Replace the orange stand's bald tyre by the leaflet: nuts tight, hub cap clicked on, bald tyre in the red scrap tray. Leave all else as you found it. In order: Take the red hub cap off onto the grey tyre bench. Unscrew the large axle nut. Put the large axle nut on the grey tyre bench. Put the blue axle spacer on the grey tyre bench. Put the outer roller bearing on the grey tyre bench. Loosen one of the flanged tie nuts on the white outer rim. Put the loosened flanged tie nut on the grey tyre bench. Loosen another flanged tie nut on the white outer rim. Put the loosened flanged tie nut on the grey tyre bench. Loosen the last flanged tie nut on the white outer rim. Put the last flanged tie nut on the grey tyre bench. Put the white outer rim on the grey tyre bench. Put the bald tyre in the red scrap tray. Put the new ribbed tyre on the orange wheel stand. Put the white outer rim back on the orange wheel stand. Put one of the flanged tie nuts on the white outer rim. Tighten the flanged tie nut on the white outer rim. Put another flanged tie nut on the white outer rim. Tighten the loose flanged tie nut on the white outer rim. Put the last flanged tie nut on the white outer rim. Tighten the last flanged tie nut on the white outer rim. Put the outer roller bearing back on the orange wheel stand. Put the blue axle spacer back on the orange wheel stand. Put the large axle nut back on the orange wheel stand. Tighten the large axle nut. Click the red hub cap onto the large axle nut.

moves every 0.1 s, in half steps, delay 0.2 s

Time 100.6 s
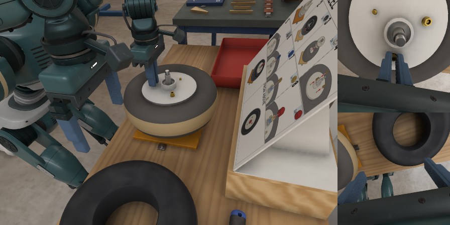C540 R463569326500600500469500405110e390523310 L479594396500600499473499404009e473524469

L499500502502392501510
L500500500502432501509
L500500500500478500500
L500500500500518500500
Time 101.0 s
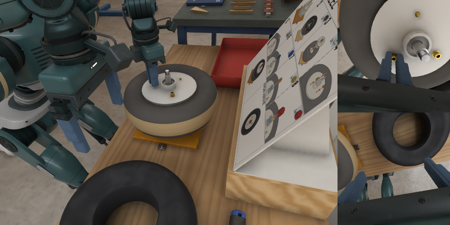C540 R463569326500600500469500405110e390523310 L479594396500600500556500417018e467517467

L500500500500548500500
L501500498500580500500
L500500500500602500500
L500500500500612500500
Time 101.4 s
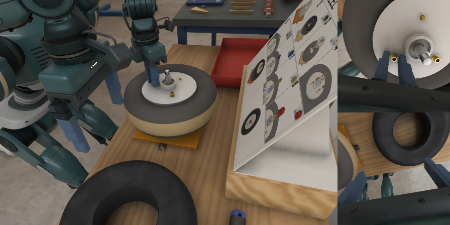C540 R463569326500600500469500405110e390523310 L479594396500600500546500411018e468518467

L500500500500616500500e518524509
L500500500498618499500
L500500500500618500500
L500500500500616500500
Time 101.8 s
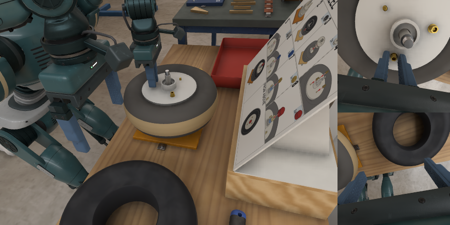C540 R463569326500600500469500405110e390523310 L479594396500600500461500408018e473525470

L500500500500616500500
L500500500500616500500e510520503
L500500500500616500500
L500500500500616500500
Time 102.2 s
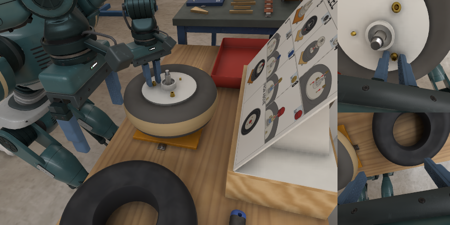C540 R463569326500600500469500405110e390523310 L479594396501600500409500458018e476530471

L500500500500616500500
L500502500500616500500
L500500500500616500500e506516501
L500500500500616500500
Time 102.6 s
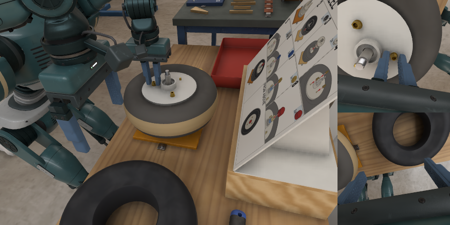C540 R463569326500600500469500405110e390523310 L479594396501600500412501548018e479536471

L500500500500616500500
L500502500500616500500
L500500500500616500500
L500500500500616500500e504512502
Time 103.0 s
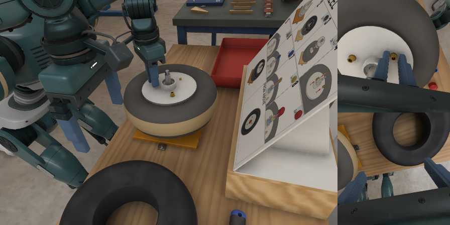C540 R463569326500600500469500405110e390523310 L479594396501600500466501594018e479539471

L498500499500616500500
L500500500500616500500
L500500500500618500500
L500500500500616500500
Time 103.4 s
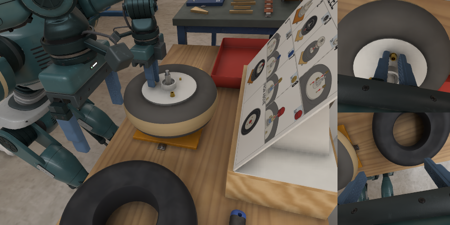C540 R463569326500600500469500405110e390523310 L479594396500600499547500588018e480542471

L500500500501608498482e501506498
L500500500501570498500
L500500500500528500500
L500500500500506500500
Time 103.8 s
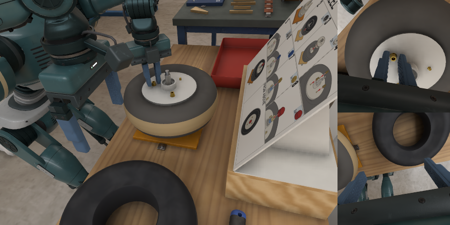C540 R463569326500600500469500405110e390523310 L479594396501600500597500526017e481545471

hold
hold
hold
hold
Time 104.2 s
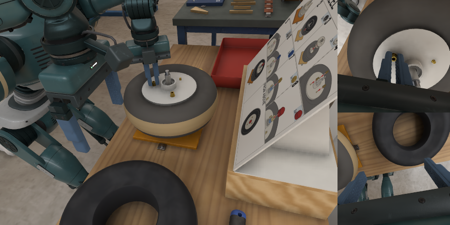C540 R463569326500600500469500405110e390523310 L479594396501600500599499513009e481545471

L500500500500476500500
L500500500500448500500
L500500500500418500500
L500500500500398500500
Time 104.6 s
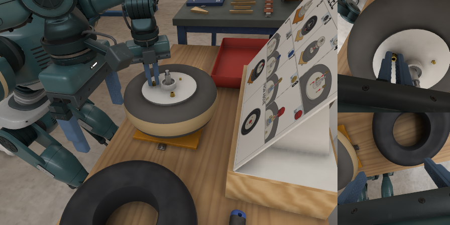C540 R463569326500600500469500405110e390523310 L479594396501600500597499524009e481545471

L500500500500388500500
L500500500500384500500e496482500
L500500500500382500500
L502500501500384500500
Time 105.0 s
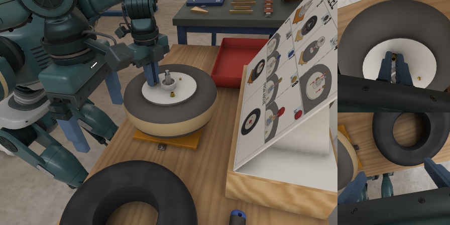C540 R463569326500600500469500405110e390523310 L479594396501600500565500576009e481543471

L502500501500384500500
L502500501500384500500e493478501
L502500501500382500500
L502500501500382500500
